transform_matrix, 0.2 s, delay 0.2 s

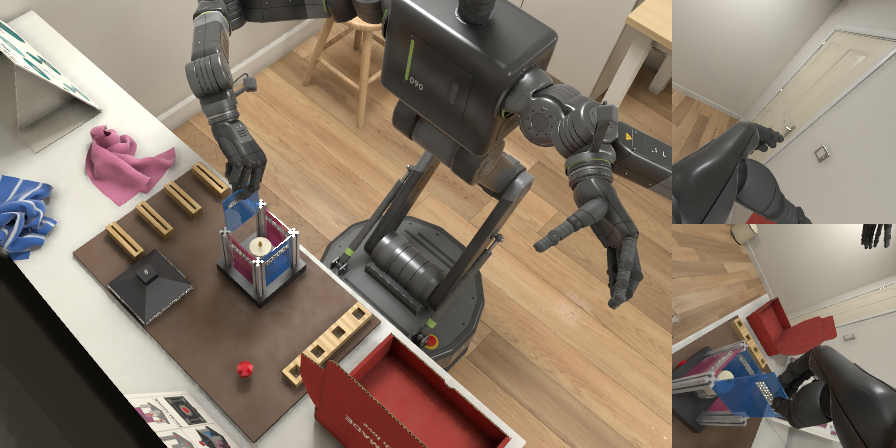R 472 -125 1055, 43 17 -88, -14 98 12, 0, tips 15 40 124, 23 54 125, 6 52 125, -9 40 63, -19 36 60. L 366 460 1373, 98 11 -19, 12 -99 4, 96, tips 15 12 123, 21 -106 124, 4 -106 125, -13 -107 122, -28 -104 102. Base. Camera 969 537 2205, -42 -35 -84, -70 71 5
right matrix: -0.890 -0.138 0.434 0.472 -0.069 0.983 0.171 -0.125 -0.450 0.122 -0.885 1.055; gripper: 0.000; thumb: 0.015 0.040 0.124; index: 0.023 0.054 0.125; middle: 0.006 0.052 0.125; ring: -0.009 0.040 0.063; little: -0.019 0.036 0.060
left matrix: 0.181 0.124 0.976 0.366 0.062 -0.991 0.115 0.460 0.982 0.040 -0.187 1.373; gripper: 0.096; thumb: 0.015 0.012 0.123; index: 0.021 -0.106 0.124; middle: 0.004 -0.106 0.125; ring: -0.013 -0.107 0.122; little: -0.028 -0.104 0.102
base: 0.000 0.000 0.000

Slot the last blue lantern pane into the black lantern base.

right matrix: -0.876 -0.143 0.461 0.467 -0.063 0.981 0.183 -0.127 -0.479 0.131 -0.868 1.011; thumb: 0.017 0.054 0.119; index: 0.022 0.047 0.122; middle: 0.005 0.045 0.121; ring: -0.010 0.040 0.063
left matrix: 0.181 0.125 0.976 0.366 0.062 -0.991 0.115 0.460 0.982 0.039 -0.187 1.373
